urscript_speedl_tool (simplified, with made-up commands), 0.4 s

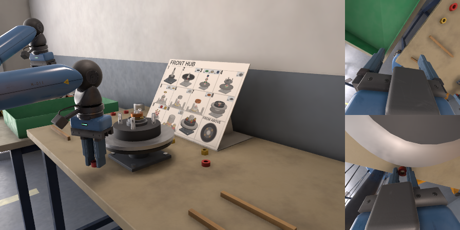R -209 298 651, 0 100 1, 93 0 -37, 24. L -545 156 1172, 6 99 14, 91 0 -41, 94. Base. Camera 341, -1 26 96, 100 2 0

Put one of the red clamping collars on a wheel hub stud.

right: speedl(in_tool([0.050, 0.030, -0.164, 0.01, 0.00, 0.68]), a=5)
right: rq_move(255)
left: speedl(in_tool([0.000, 0.000, 0.000, 0.00, 0.00, 0.00]), a=5)
left: rq_move(1)
set_base([0.000, 0.000, 0.000])
